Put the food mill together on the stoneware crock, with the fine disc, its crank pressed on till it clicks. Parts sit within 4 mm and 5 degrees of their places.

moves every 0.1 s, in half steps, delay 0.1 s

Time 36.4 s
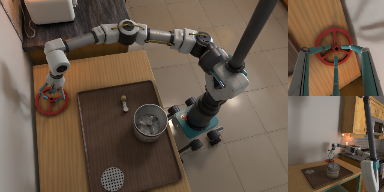C562 R401779385470595491423482561043t500472700i524514699m476514699e496715444

hold
R494514501500500502500
R486530500500500504500
R486542500
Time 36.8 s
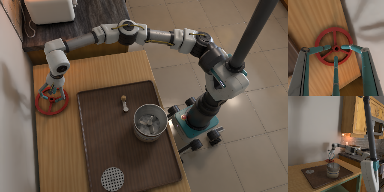C562 R400780385470595491423481561043t500472700i524514699m476514699e496715444

R492538499t500504500i499499501m502499500
R500524500t500509500i494496501m507496500
R504512500t500511499i490494500m510494500
R504504500t500504499i495497499m505497499
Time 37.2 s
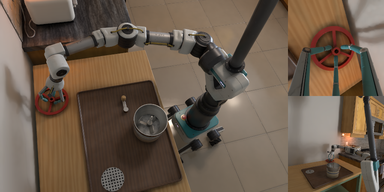C562 R398787385469595491423481561034t500478700i521512700m480512699e495719443

Rt500508498i490495497m510494497
Rt500512496i485492494m515491494
Rt500513496
Ri485492495
Rt500510497m514491495
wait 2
R520468496500498500500
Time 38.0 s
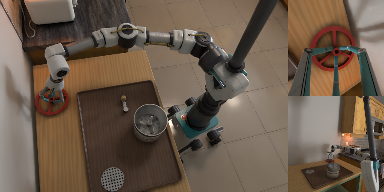C562 R398787385469595491423480561024t500483698i517510699m484510699e495719443

R541442491500494500500
R572422482498488502500
R600420475500484500500
R617426469500482500500
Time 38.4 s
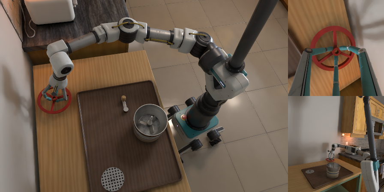C562 R405779383468594490421480558024t500483698i516510699m483510699e496715448

R625428466500480500500
R627432466500480498500
R629434465500480498500
R629436465500480498500
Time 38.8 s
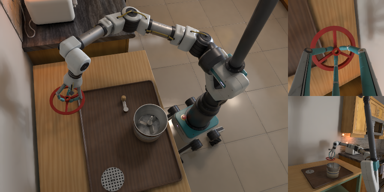C562 R425767378469594486415480549024t500483698i516510699m483510699e498709460

R629438463502480498500e513470525
R629438465502480498500e512468517
R631440463502480498500
R631442463500480498500
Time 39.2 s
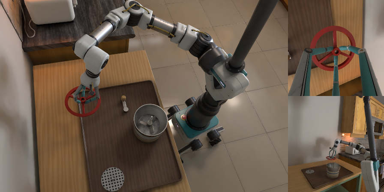C562 R446757371471594483410479539024t500483698i516510699m483510699e501703465

R631444465500480498500
R631444465500480498500
R631448465502480498500
R633448463500480498500e506466485
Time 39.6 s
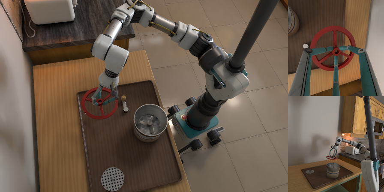C562 R468748365474594480406480528024t500483698i516510699m483510699e502699466

R633450463502480500500e508464479
R635450463500480500500
R635454463500480500500m516492495
R635458463500480498500
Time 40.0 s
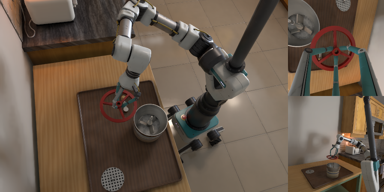C562 R490740359476594477404479517024t500483698i516510699m483510699e504692462

R635462463502480498500
R637470463502480498500
R633482463500482500500e509468451
R613502469500484500500e506478459
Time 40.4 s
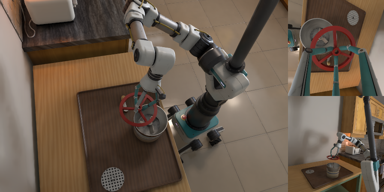C562 R513735352479595475402480506024t500483698i516510699m483510699e505686454

R590520476500486498500e501492470
R555522486500490498500
hold
hold
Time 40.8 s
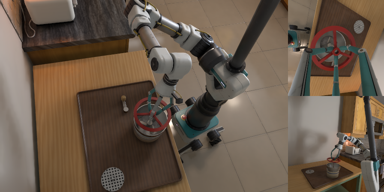C562 R527737348481595473402480499024t500483698i516510699m483510699e506683448

hold
hold
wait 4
R502500500
hold
